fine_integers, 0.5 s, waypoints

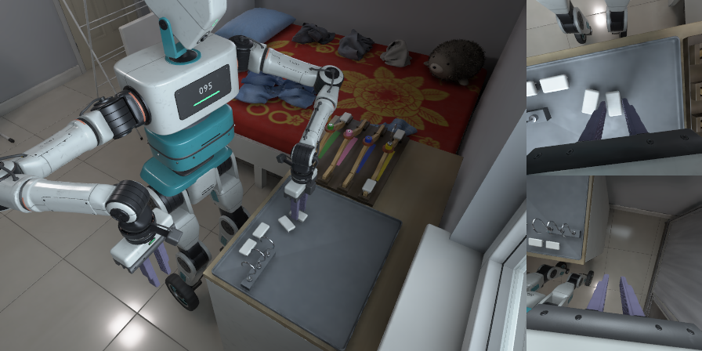R 398 -404 1028, 0 0 -100, 17 -99 0, 26. L 428 103 815, 0 0 -100, -11 99 0, 38. Base. Camera 871 -559 1772, -48 53 -70, 75 66 -2
39825,-40361,102832,-31278,-2693,28,2609,42755,10315,81498,1743,-31333,20,3770,0,0,0

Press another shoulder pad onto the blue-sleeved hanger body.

39817,-40361,102829,-31278,-2693,30,2609,42768,10305,80280,1742,-31390,40,3770,-9,11,4
